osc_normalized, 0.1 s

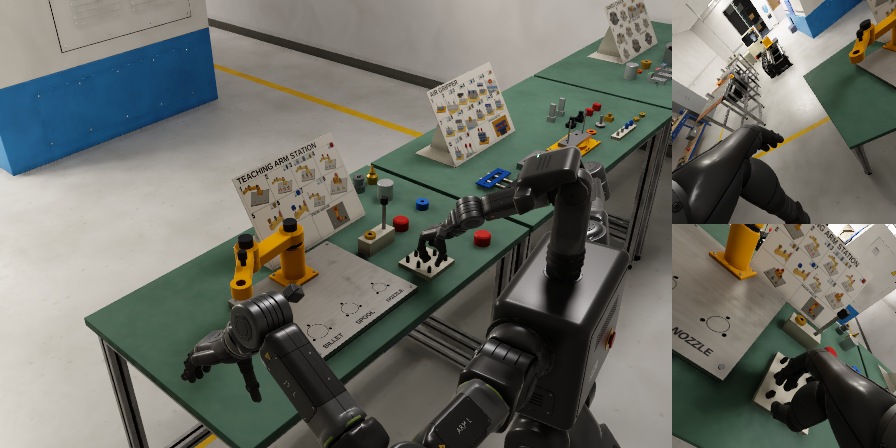R 465 -433 60, 0 0 -100, 99 -17 0, 22, tips 15 29 124, 24 65 125, 6 65 125, -10 40 66, -22 39 60. L 401 477 383, 0 0 -100, -100 1 0, 96, tips 15 12 123, 21 -106 124, 4 -106 125, -13 -107 122, -28 -104 102. Base. Camera -247 1076 1234, 48 -70 -53, -83 -55 -3

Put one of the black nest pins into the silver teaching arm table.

[0.003, -0.004, -0.001, 0.000, 0.000, 0.000, 0.54, 0.000, 0.000, 0.000, 0.000, 0.000, 0.000, 0.000, 0.000, 0.000, 0.000, 0.000, 0.000, 0.000, 0.000, 0.000, 0.000, 0.000, 0.000, 0.000, 0.000, 0.000, -1.00, 0.000, 0.000, 0.000, 0.000, 0.000, 0.000, 0.000, 0.000, 0.000, 0.000, 0.000, 0.000, 0.000, 0.000, 0.000, 0.000, 0.000, 0.000]
